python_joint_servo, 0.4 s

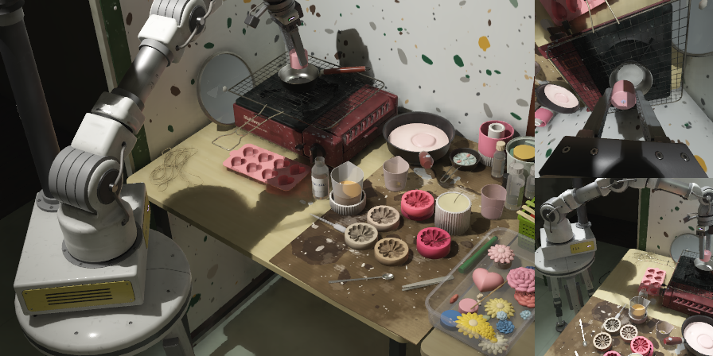R joints -57 58 0 45 -9 66 36, 437 576 196, 22 9 -97, -40 91 -1, 42. Torso joints 222. Camera 328 -1160 1179, 1 79 -61, 100 -6 -7
arm.servo_j([-0.990, 1.016, 0.000, 0.787, -0.149, 1.145, 0.623])
arm.gripper.move(0.042)
torso.move(0.222)

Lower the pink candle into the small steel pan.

arm.servo_j([-1.002, 1.086, 0.000, 0.695, -0.150, 1.159, 0.632])
arm.gripper.move(0.033)
